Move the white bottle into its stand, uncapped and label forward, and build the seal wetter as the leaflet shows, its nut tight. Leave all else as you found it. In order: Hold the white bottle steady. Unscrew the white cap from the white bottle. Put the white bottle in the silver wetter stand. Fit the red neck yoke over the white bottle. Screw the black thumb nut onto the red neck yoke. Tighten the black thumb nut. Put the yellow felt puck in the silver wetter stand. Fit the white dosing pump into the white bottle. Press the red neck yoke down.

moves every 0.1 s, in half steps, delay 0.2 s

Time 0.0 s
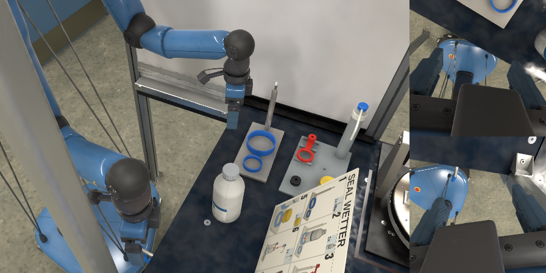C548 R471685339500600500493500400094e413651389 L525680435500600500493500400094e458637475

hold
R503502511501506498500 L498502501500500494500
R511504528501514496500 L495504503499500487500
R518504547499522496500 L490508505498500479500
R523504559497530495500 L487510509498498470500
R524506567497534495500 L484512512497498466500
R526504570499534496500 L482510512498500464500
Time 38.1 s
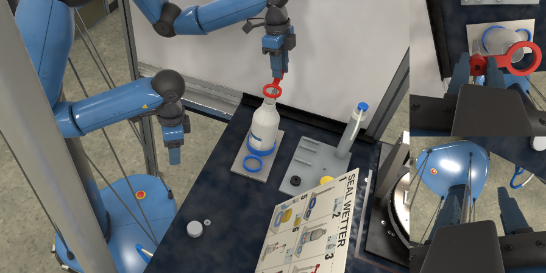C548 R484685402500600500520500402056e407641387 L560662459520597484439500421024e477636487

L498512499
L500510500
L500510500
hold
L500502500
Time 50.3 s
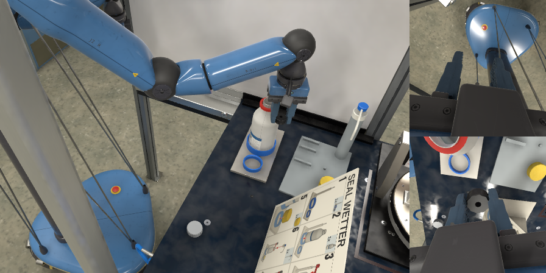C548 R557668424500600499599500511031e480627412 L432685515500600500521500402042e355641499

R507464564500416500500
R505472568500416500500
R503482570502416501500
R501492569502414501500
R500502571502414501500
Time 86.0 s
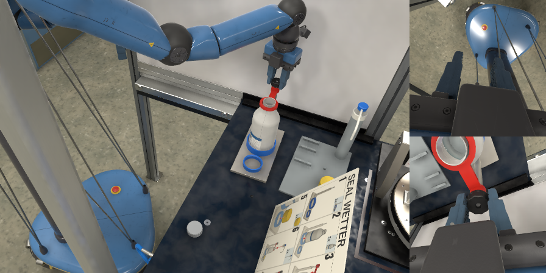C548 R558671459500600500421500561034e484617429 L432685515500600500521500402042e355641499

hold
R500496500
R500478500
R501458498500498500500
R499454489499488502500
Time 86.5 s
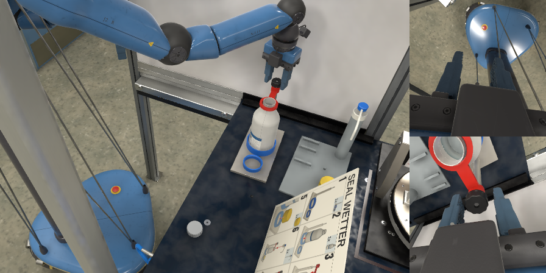C548 R558668460500600500422500563044e484617429 L432685515500600500521500402042e355641499

R496464476498476501526
R495478453498454501500
R494490434498436501500
R496500434497438503500
R501502446496452501500
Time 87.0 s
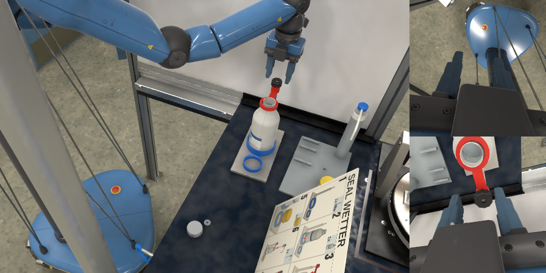C548 R557661448500600498404500528068e484620425 L432685515500600500521500402042e355641499

R502502471498472501500
R500500492
hold
hold
hold
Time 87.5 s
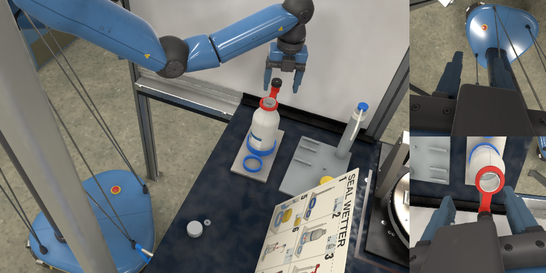C548 R557661443499600497401500511070e484621422 L432685515500600500521500402042e355641499

B504498500
B510495500
B518492500
R506504500500500500500 B525489500
B530487500
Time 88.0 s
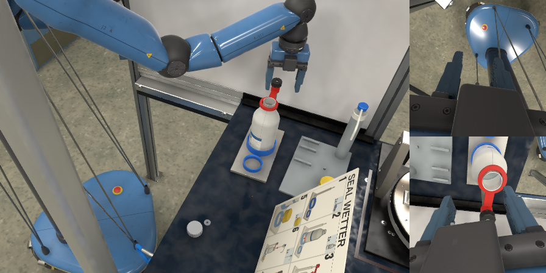C548 R561661442500600497401500511070e488621421 L435685514500600500521500402042e359641498

B532486500
R502502499 B532486499
B530486499
B526488500
B522490500
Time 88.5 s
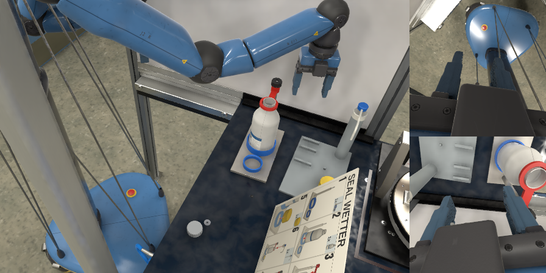C548 R582662437499600497401500511070e506621417 L457685509500600500521500402042e378641494

B515493500
B508496500
hold
hold
hold
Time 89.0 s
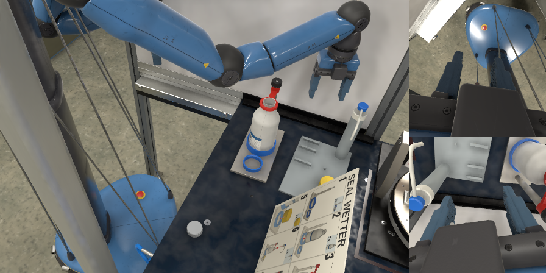C548 R588662436499600497401500511070e514621415 L463685508500600500521500402042e385641492

hold
hold
hold
hold
hold
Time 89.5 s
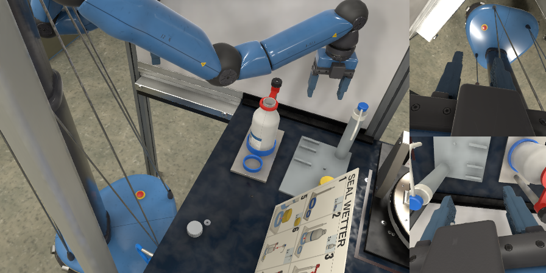C548 R588661436500600497401500511070e513621415 L462685508500600500521500402042e385641492

hold
R497514489496482499500
R496536476494464500500
R494554463492448500500
R491562452490436499500
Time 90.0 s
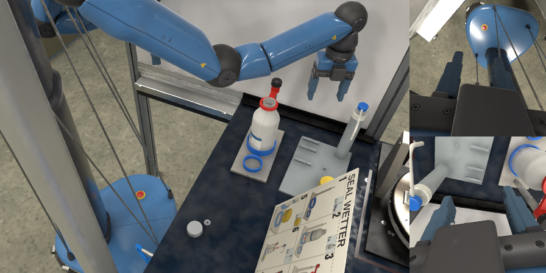C548 R587665434500600494400500498070e512623414 L462685508500600500521500402042e385641492

R490564447488430497500
R492562448489430495500
R495562446490430493500
R501564446490432491500
R509566446489434488500
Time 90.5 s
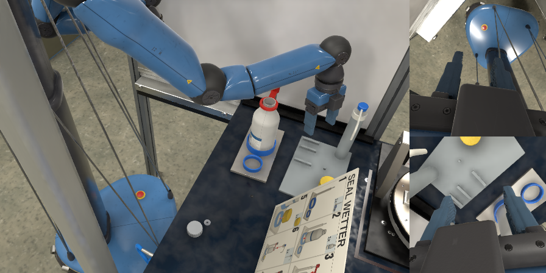C548 R585682420510599487422500438070e502633408 L462685508500600500521500402042e385641492

R519568449488438484500
R528568452489442480500
R534568456490446478500
R531556465493456479500
R524542474497468482500
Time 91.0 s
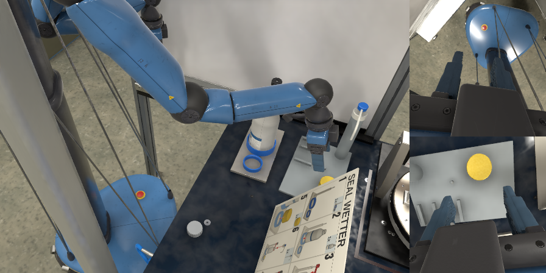C548 R591701406532594489469500405070e493640401 L462685508500600500521500402042e385641492

R515522485497482489500
R505506497499494496500
hold
hold
hold
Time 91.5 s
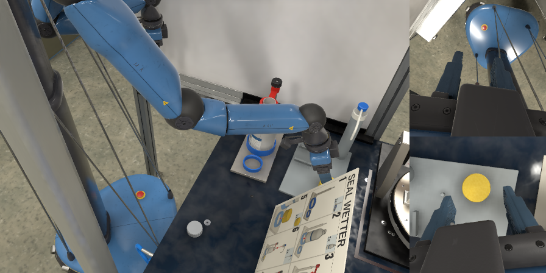C548 R594707402542591493484500401070e492641399 L462685508500600500521500402042e385641492

hold
R502500499
hold
hold
hold
R508512502
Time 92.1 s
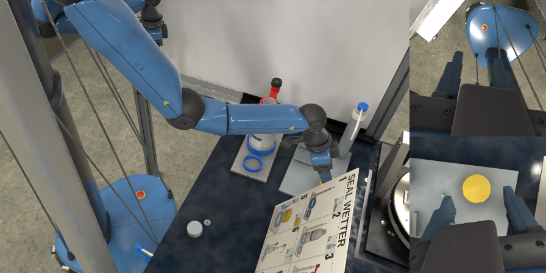C548 R595707402542591493484500401070e492640399 L462685508500600500521500402042e385641492

R514528502
R518538501
R521540500500500500486
R517534499
R511526497
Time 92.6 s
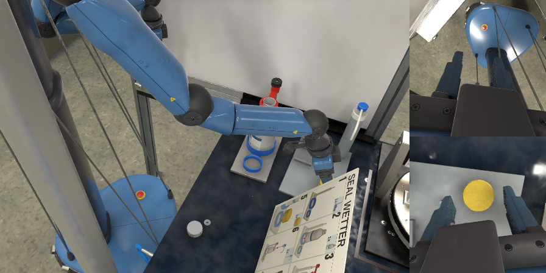C548 R599716403541591493484500401070e499636400 L462685508500600500521500402042e385641492

R505514497
hold
hold
R499498502500500500482
hold
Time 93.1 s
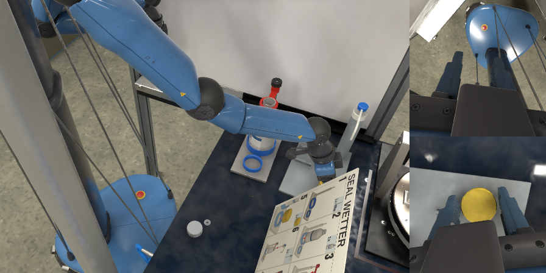C548 R600719402542591493484500401050e503633400 L462685508500600500521500402042e385641492

R500500500
hold
hold
hold
R500480500500500500497
R498462501500498500500
